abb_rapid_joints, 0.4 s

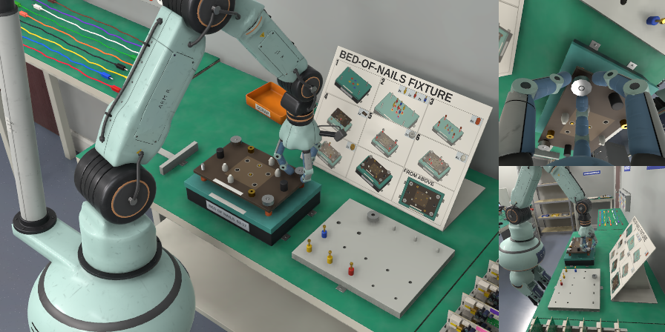R joints 13 24 114 3 34 168, 419 -96 908, 0 0 -100, -100 6 0, 32, tips 0 -24 146, 21 12 146, -20 12 146. Torso joints 281. Base. Camera -673 -949 2081, 56 52 -64, 65 -76 -5
MoveAbsJ [12.6,24.4,114.3,3.3,33.9,168.0], vmax, fine, tool0;
g_MoveTo 32.1;
Set_thumb [0.0,-24.5,146.1];
Set_index [20.8,12.3,146.5];
Set_middle [-20.2,12.0,146.0];
Set_torso [281.2];
Set_base [0.0,0.0,0.0];

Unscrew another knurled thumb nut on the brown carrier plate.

MoveAbsJ [12.6,24.4,114.3,3.2,33.9,166.4], vmax, fine, tool0;
g_MoveTo 24.0;
Set_thumb [0.0,-20.5,146.1];
Set_index [16.9,9.3,146.5];
Set_middle [-17.2,10.0,146.0];
Set_base [-0.2,0.0,0.0];
